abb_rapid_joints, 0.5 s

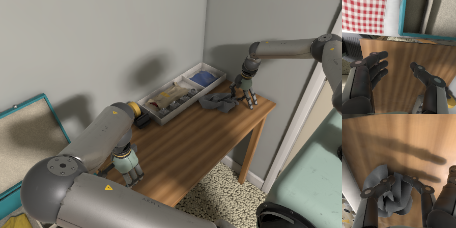R joints 97 59 -125 67 -53 13 -80, 594 -555 26, 18 0 -98, -98 -4 -18, 16, tips 0 -17 145, 23 102 129, 0 16 147, -23 102 129. L joints 113 32 -123 101 -65 11 -22, 560 193 135, 8 1 -100, 100 2 8, 49, tips 0 34 145, 23 -33 147, 0 -32 147, -23 -33 147. Torso joints 704. Base. Camera 96 404 886, 53 -49 -69, -70 -71 -3
T_ROB_R: MoveAbsJ [96.8,59.1,-125.4,66.6,-52.9,12.6,-80.1], vmax, fine, tool0;
T_ROB_R: g_MoveTo 15.6;
T_ROB_R: Set_thumb [0.0,-17.4,145.1];
T_ROB_R: Set_index [23.0,102.3,128.9];
T_ROB_R: Set_middle [0.0,15.9,146.9];
T_ROB_R: Set_ring [-23.0,102.3,129.0];
T_ROB_L: MoveAbsJ [113.2,32.1,-123.2,101.1,-64.7,10.9,-22.0], vmax, fine, tool0;
T_ROB_L: g_MoveTo 48.8;
T_ROB_L: Set_thumb [0.0,34.2,145.0];
T_ROB_L: Set_index [23.0,-32.5,146.7];
T_ROB_L: Set_middle [0.0,-32.4,146.8];
T_ROB_L: Set_ring [-23.0,-32.6,146.6];
Set_torso [703.8];
Set_base [0.0,0.0,0.0];

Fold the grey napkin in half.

T_ROB_R: MoveAbsJ [96.7,58.6,-125.3,65.9,-53.1,13.0,-80.2], vmax, fine, tool0;
T_ROB_R: g_MoveTo 0.0;
T_ROB_R: Set_thumb [0.0,-8.2,142.3];
T_ROB_R: Set_index [23.0,98.8,132.3];
T_ROB_R: Set_middle [0.0,3.0,142.6];
T_ROB_R: Set_ring [-23.0,98.6,132.5];
T_ROB_L: g_MoveTo 49.4;
T_ROB_L: Set_thumb [0.0,35.2,145.1];
T_ROB_L: Set_index [23.0,-32.8,146.7];
T_ROB_L: Set_middle [0.0,-32.7,146.8];
T_ROB_L: Set_ring [-23.0,-32.9,146.6];
Set_base [-0.1,0.0,0.0];
